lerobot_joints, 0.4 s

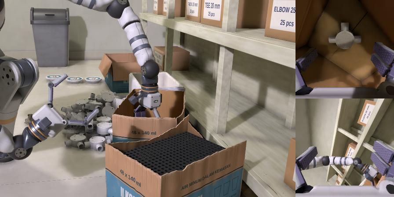R joints 68 5 101 51 31 -76 64, 445 96 326, 44 65 62, 63 27 -73, 120. L joints 117 55 52 70 -82 -34 81, 459 434 108, 1 1 -100, -91 41 -1, 120. Torso joints 15. Camera 1083 -551 584, -52 80 -29, 84 55 2
{"right_j1.pos": 68.0, "right_j2.pos": 5.4, "right_j3.pos": 101.3, "right_j4.pos": 50.6, "right_j5.pos": 30.8, "right_j6.pos": -76.1, "right_j7.pos": 64.3, "right_grip.pos": 100, "left_j1.pos": 117.1, "left_j2.pos": 54.8, "left_j3.pos": 52.4, "left_j4.pos": 69.8, "left_j5.pos": -82.2, "left_j6.pos": -34.4, "left_j7.pos": 81.2, "left_grip.pos": 100, "t1.pos": 15.1}

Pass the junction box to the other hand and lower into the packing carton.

{"right_j1.pos": 68.0, "right_j2.pos": 5.5, "right_j3.pos": 101.3, "right_j4.pos": 50.8, "right_j5.pos": 30.8, "right_j6.pos": -75.9, "right_j7.pos": 64.2, "right_grip.pos": 100, "left_j1.pos": 135.8, "left_j2.pos": 67.4, "left_j3.pos": 50.3, "left_j4.pos": 88.6, "left_j5.pos": -89.9, "left_j6.pos": -48.4, "left_j7.pos": 87.3, "left_grip.pos": 100, "t1.pos": 15.1}
